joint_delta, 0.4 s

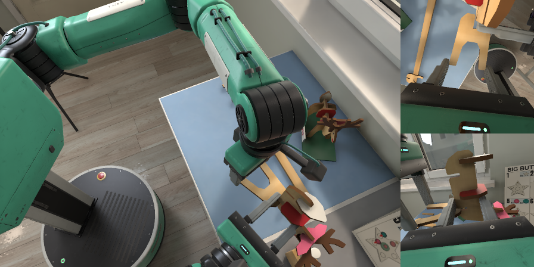R joints 42 5 -23 100 55 -49 161, 707 39 290, 58 82 -1, 82 -58 0, 45. L joints 102 26 -84 84 101 -103 23, 631 109 283, -2 1 -100, -59 -81 1, 70. Torso joints 576. Base. Camera 612 -102 798, -17 45 -88, 96 26 -6

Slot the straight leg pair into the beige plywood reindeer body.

R500500500500500500500490 L499485499477495500492490 B500500500
